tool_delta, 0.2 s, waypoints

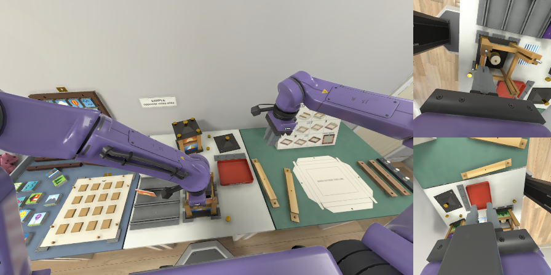R 242 398 350, 0 100 0, 9 0 -100, 22. L -30 527 171, 0 100 0, -10 0 100, 2. Base. Camera 701, 0 74 67, 100 0 0

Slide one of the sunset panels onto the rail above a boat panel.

R500500500500500499500 L500499515499500501499 B500500500
